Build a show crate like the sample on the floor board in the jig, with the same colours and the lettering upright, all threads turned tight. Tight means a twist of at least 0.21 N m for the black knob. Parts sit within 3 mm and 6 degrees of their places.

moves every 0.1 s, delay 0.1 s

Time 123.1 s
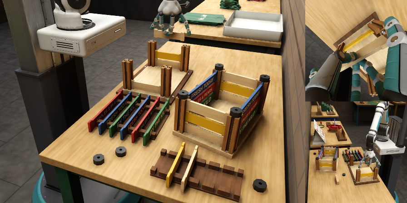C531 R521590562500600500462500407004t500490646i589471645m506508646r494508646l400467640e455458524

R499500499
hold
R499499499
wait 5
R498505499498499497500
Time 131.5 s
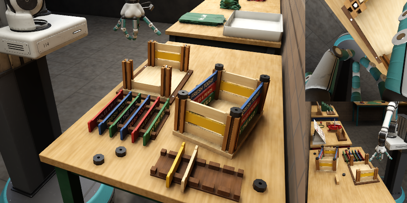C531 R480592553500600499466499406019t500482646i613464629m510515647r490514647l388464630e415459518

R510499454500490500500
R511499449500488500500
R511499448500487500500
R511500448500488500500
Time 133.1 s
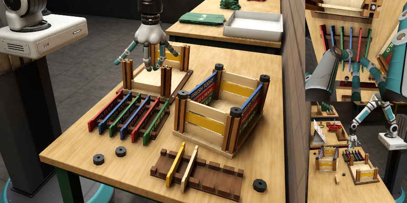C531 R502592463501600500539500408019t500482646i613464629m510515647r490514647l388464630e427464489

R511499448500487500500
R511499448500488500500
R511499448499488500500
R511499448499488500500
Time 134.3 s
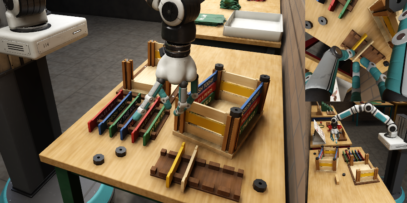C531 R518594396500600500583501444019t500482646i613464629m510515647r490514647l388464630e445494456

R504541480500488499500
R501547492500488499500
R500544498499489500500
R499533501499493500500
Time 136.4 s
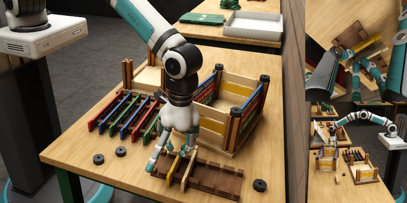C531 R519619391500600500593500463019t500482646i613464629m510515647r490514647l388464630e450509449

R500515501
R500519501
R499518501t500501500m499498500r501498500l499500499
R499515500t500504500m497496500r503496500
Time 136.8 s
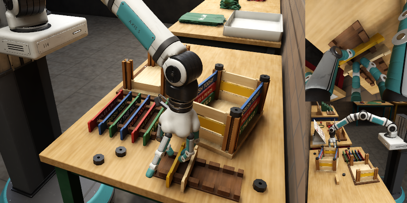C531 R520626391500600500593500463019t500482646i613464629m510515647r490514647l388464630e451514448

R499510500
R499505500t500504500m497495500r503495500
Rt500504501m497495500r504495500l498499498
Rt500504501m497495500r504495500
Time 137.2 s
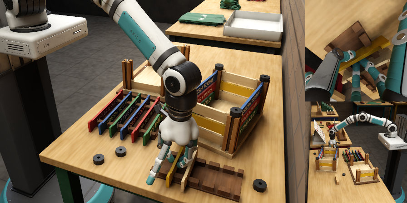C531 R520630391500600500593500463010t500486646i613464629m508510647r492510647l389464631e452516448

Rt500501500m496495499r504494500
R499498501t500506496m496495496r504495496
R499491501t500515490i497501503m491489491r509489490l502501501
R499481501t500523484i494502505m487484485r513484484l505502504
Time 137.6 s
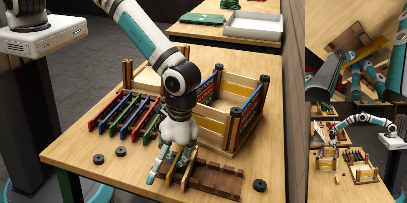C531 R520629391500600500593500463006t500487647i613464629m507508648r494508648l388464630e452515448

R499466502500497500500t500523484i492502507m487483486r513483485l507502506
R498455504500492500500l506502505
R497450509500487500500i494502505l504501503
R496451514500484500500i494502504
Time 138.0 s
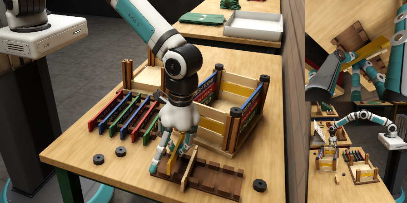C531 R519614392500600499596499471003t500489646i606466636m506507646r494507647l397467638e448503452

R495455522500483501500l502501502
R494460529501482501500
R492468536501482500500i495502503
R490475542500482500500i493502504
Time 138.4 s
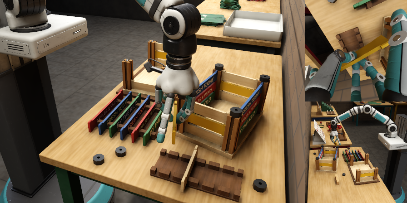C531 R517596402500600500600500497003t500489646i600468639m506507646r494507647l400468640e443487460

R489483546500483500500
R490490548501483501500i495502503
R490496549501482501500i496501502m488484487l499499499
R489498549500482500500
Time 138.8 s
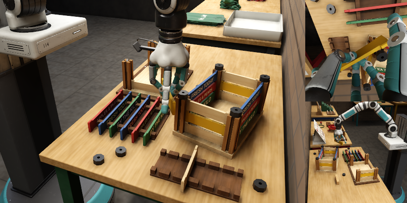C531 R512590425500600500596500527003t500489646i593470644m506507646r494507647l402468641e437475472

R488499549500483500500
R488499549501483500500i498501501
R489499548501482500500
R489499548500482500500
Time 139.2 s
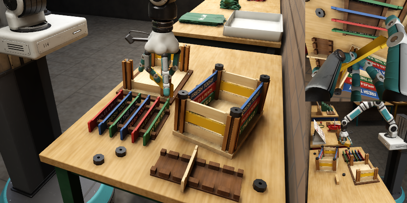C531 R507589447500600500586500552003t500489646i590471645m506507646r494507647l403468642e432468482

R489499549500482500500
R489499549501483501500
R489499548501483501500
R489499548501482500500
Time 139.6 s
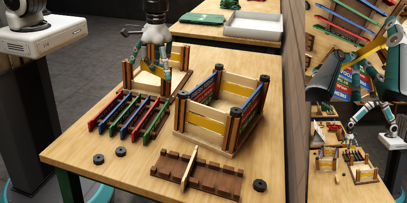C531 R504589466500600499571501570003t500489646i590471645m506507646r494507647l403468642e427463491

R488499549501482500500
R488499548501483500500
R489499545501483500500i499500500m489483487r513483486
R491499541500485500500
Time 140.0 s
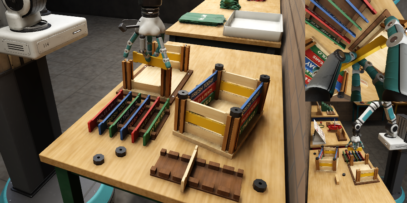C531 R499589488500600500550500587003t500489646i590471645m506507646r494507647l403468642e422460499

R493499530500490500500
R495499518501494500500
R496499508
hold
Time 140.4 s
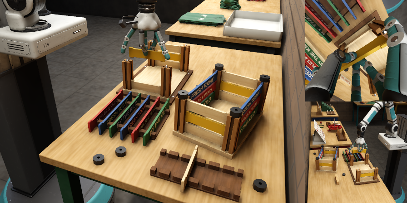C531 R496589499500600500537501593003t500489646i589471645m506507646r494507647l403468642e420459502

hold
hold
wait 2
R499500498
hold
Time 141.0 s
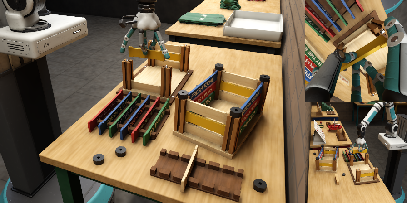C531 R496589499500600500537500593003t500489646i589471645m506507646r494507647l403468642e420459502

hold
hold
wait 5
R498504500499501498500
R498509500498501497500
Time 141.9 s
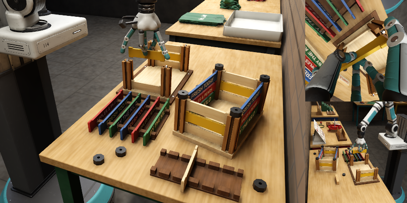C531 R496591499501600499538500593003t500489646i589471645m506507646r494507647l403468642e420459502

R498509500t500523484m490484487
R498507500
R498505499
R498503499
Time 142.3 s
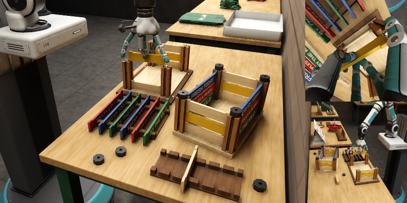C531 R496594499502600498538501593004t500490646i589471645m506507646r495508647l403468642e422460502

R498502500
R498503500
R499503499
R499503499501500501500
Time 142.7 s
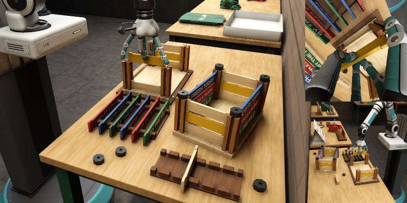C531 R496596499502600498538501593004t500490646i589471645m506507646r495508647l403468642e423460502

R499504499501500503500
R500504499501500504500
R500503499
hold
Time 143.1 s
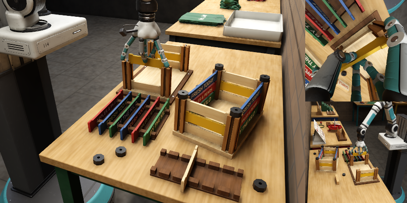C531 R496598499498600500538501592004t500490646i589471645m506507646r495508647l403468642e426462502

hold
R499503500
R499508500
R499515499
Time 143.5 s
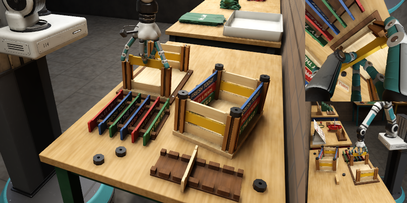C531 R496600499498600500538501593004t500490646i589471645m506507646r495508647l403468642e428463502

R498519499501500500500
R498521499506500498500
R498521498510500495500
R498521497510500495500
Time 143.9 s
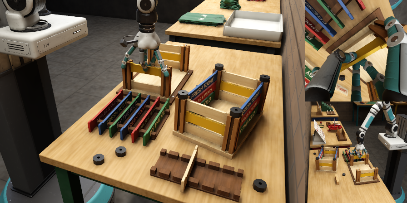C531 R496609499501600508538493592004t500490646i589471645m506508646r495508647l403468642e433466499

R498519498507500496500t501522484m490483488r513482485
R499514499504500498500
R499507499
hold
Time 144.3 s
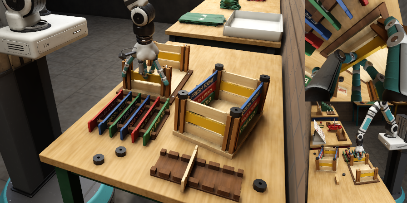C531 R496616499504599514538485591004t500490645i589471645m507508647r495508647l403468642e437469497

Rt501521486m490482487r513481484
R499499500
hold
Rt501516490m492486491r510485489l498500499
Rt500506497m497495497r504495497l499500500
Rt500499500m500501500r500501500
hold
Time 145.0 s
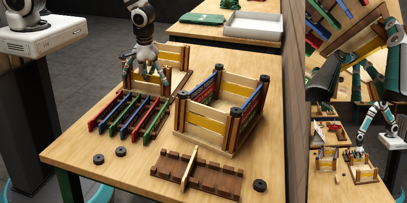C531 R496616499504599514538485591005t500489646i589471645m507509647r494509648l402468642e437469497

Rt500499499m501500499r500500499
Rm501500499r500500499l501500501
Rt500497499i502499499m502502499r498502499l500500501
Rt500494500i509497495m503505500r496505500l495498496
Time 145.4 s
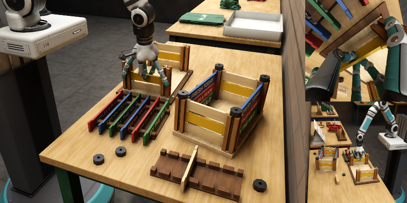C531 R496616499504599514538485591009t500487646i589471645m508510647r493510647l402468641e438469497

Rt500492501i513496492r496504500l492497494
Rt500496501i513496492l488496490
Rt500500501i512496492
Ri509497494l493498495
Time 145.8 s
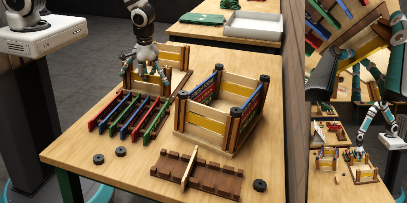C531 R496616499504599515538485591020t500481646i603467637m511515647r490514647l395466636e438469497

Rt500501500i508498494l495499496
Ri507498495
Rl495498495
R499498499
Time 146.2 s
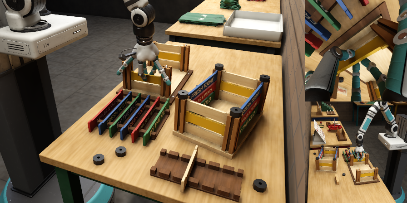C531 R496616499504599515538485591020t500482646i611464631m511515647r489514647l391465633e438469497

R499490499
R498480500500501500500
R498465500500504500500l499500499
R499454498499508500500
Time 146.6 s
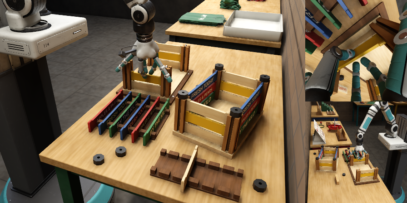C531 R496610499504599514539485591020t500482646i612464630m511515647r489514647l388463629e431465498

R501452490499512501500
R504458479499515501500
R510471465499516501500
R512482454499516501500
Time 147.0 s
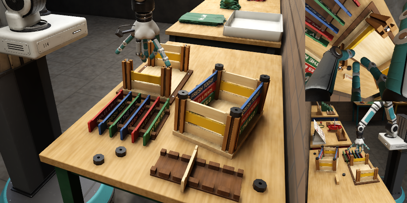C531 R498591493506599512556487582020t500482646i612464630m511515647r489514647l387463629e420459497

R514490449499516501500
R514494449498516501500
R513497450498516501500
R513498449498516501500
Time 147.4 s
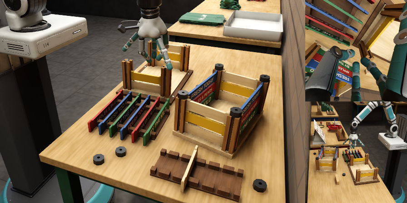C531 R504587471507599509574489566020t500482646i612464630m511515647r489514647l387463629e425462490

R513499448498516501500
R513499449499516501500
R513499449499516501500
R513499449498516501500
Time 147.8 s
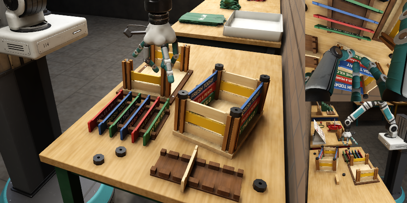C531 R512587445506600505590492543020t500482646i612464630m511515647r489514647l387463629e432468480

R513499449498516501500
R513499449499516501500
R513500449499516501500
R514502450499516501500
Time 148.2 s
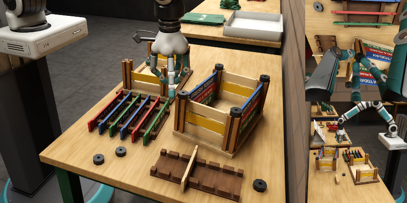C531 R517587426505600503597495523020t500482646i612464630m511515647r489514647l387463629e439477470

R514505450499515501500
R513510451499515501500
R512517453499516501500
R511524457499516501500
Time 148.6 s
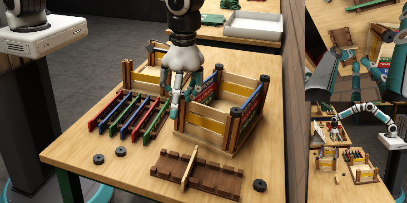C531 R524591401503600501600497496020t500482646i612464630m511515647r489514647l387463629e446493458

R510533464499516501500
R507540471499516501500
R505544481499515501500
R503543489499514500500
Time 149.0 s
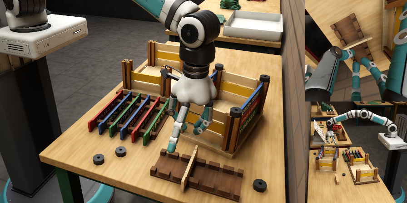C531 R528606389500600500597500475020t500482646i612464630m511515647r489514647l387463629e452515449

R501532495499510500500
R499519499500505500500
R499508501
hold
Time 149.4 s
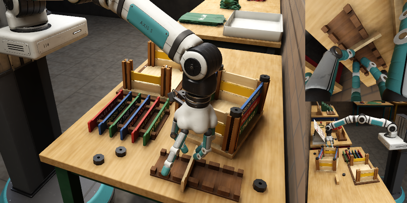C531 R529619387500600500593500463020t500482646i612464630m511515647r489514647l387463629e454523448

hold
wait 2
R500499501
hold
hold
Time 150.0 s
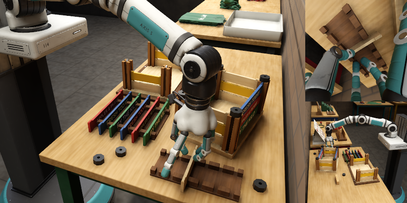C531 R529619387500600500593500463020t500482646i612464630m511515647r489514647l387463629e454523448

R499498501
hold
hold
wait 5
R498507501
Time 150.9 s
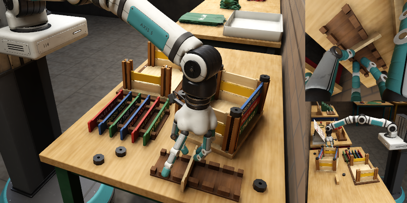C531 R529619387500600500593500463020t500482646i612464630m511515647r489514647l387463629e454523448

R498515501
R498520501
R499519500t500501500m498498499r502498499
R499516500t500505500m496495499r504495499
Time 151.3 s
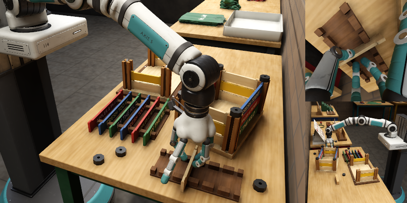C531 R529627387500600500593500463020t500482646i612464630m511515647r490514647l387463629e455528447

R499511501
R499504501t500505500m497496500r503496500
Rt500505500m497496500r503496500
Rt500505500m497496500r503496500
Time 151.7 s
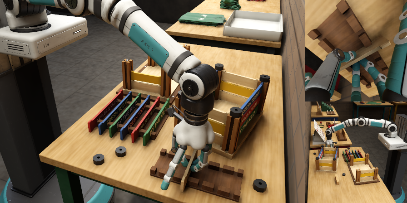C531 R529630387500600500593500463008t500488647i612464630m507510647r493510647l387463629e455530447

Rt500499500m496495500r500499500
R499498501t500506496m496495496r504495496l501500501
R499491501t500515490i496501504m492489491r508489491l504501504
R499480501t500523484i494502505m489484486r513484486l506502505
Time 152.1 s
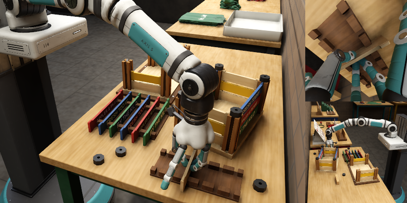C531 R529627387500600500593500463005t500489646i611464631m506508647r494508646l389464631e455529447

R498464501500497500500t500523484m488484486r513484486l506502505
R497452504500492500500i494502505l506502505
R497446508500487500500i494502505r511483487l506502505
R496447514500484500500i494502505l506502505
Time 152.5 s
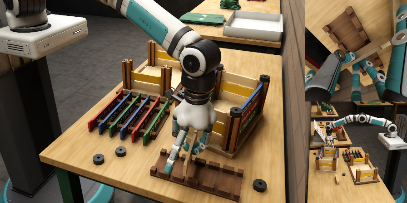C531 R528607389500600500597500477004t500490646i604466637m506508646r494508646l396466637e453515450

R493451521500483500500i494502504l506502504
R491455528500482500500i496501503l506502504
R489462537500482500500i497501502l506502504
R487471543500483501500i497501502l506502504
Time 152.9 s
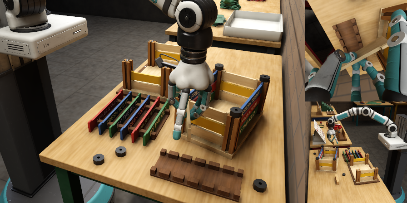C531 R525591400501600499600499501004t500490646i600468640m506508646r494508646l402468641e447494458

R486481548501483501500i499500501
R485489550501482500500
R484495551501482500500i499500500l501500500
R484498551500483501500i500500499
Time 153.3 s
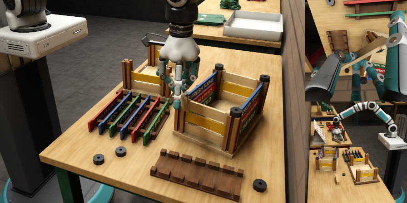C531 R517585425500600500595500530004t500490646i597468642m506508646r494508646l407469644e440478470

R485499551500483501500
R485499552501482500500i497501502l502501501
R484499552501482500500i494502503l503501501
R484499551501483500500
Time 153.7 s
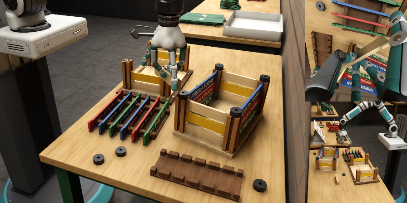C531 R512586445500600500585500552004t500490646i595469642m506508646r494508646l408470644e433469482

R485499551500483501500
R485499551500482501500i497501501m489484487r511483487l502501501
R484499551501482500500
R484500551501483500500
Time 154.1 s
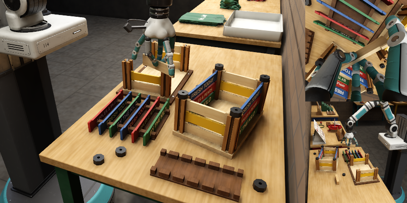C531 R505586468500600500568500573004t500490646i590471645m506508646r494508646l411471645e426463491

R484500551501483500500
R485501550501482500500
R485503548501483500500
R486505544500485500500
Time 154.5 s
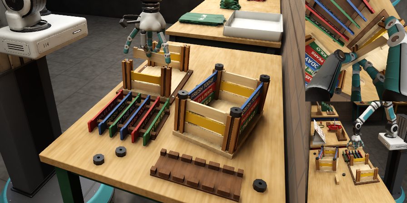C531 R499587490500600500547500588004t500490646i589471645m506508646r494508646l411471645e420459499

R490506531500490500500
R493506517501494500500
R496504506
hold
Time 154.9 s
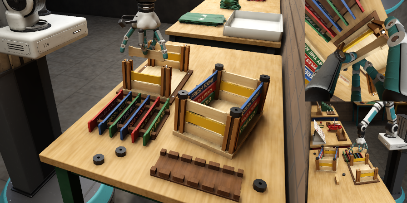C531 R496589499500600500537500593004t500490646i589471645m506508646r494508646l411471645e420459502

R499499500
Rt500521485r510482487
hold
R499499499
hold
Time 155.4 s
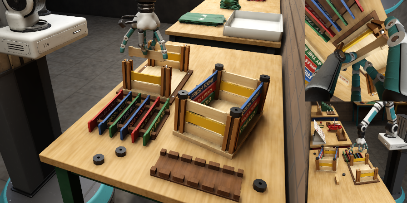C531 R496589500500600500537500593004t500490646i589471645m506508646r494507646l411471645e420459502

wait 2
R498501500499500499500
R498503500498499497500
R498504500498499496500
R498504499498500496500
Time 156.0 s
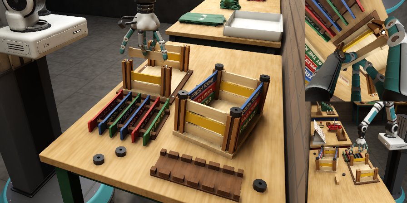C531 R496591500503600498536501593004t500490646i589471645m506508646r494507646l411471645e419459502

R499503499
R499503500
R498504500
R498505499
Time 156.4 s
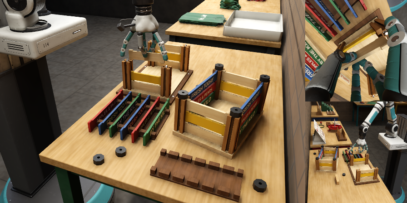C531 R496592500505600497536501593004t500490646i589471645m506508646r494507646l411471645e420459503

R498504499
R498503500
R498503500
R498503500
